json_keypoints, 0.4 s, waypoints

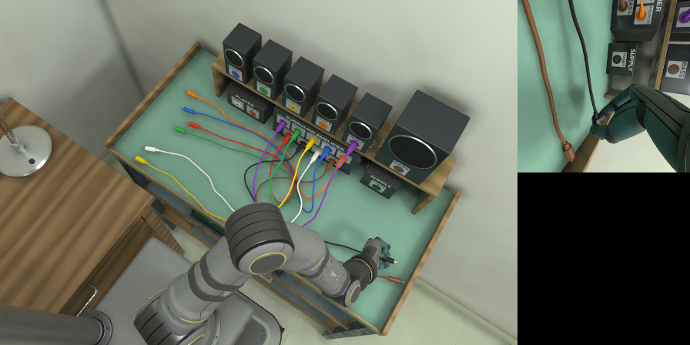R 449 -295 42, 29 -63 -72, 93 37 4, 3, tips 13 27 104, 14 48 105, 6 37 55. Base. Camera 111 -148 1062, 32 21 -92, 56 -83 0
{"arm": {"points": [414.3, -219.5, 128.0, 438.5, -299.6, 41.2, 459.9, -290.9, 42.2], "thumb": [12.6, 27.0, 104.4], "index": [13.8, 48.3, 105.4], "middle": [5.6, 37.1, 55.1]}, "base": [0.0, 0.0, 0.000]}

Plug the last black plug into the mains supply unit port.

{"arm": {"points": [401.4, -202.1, 150.6, 453.1, -266.4, 63.0, 467.7, -252.7, 63.8], "thumb": [13.1, 34.0, 102.4], "index": [14.3, 41.8, 103.4], "middle": [5.6, 37.6, 53.6]}, "base": [0.1, 0.0, 0.000]}
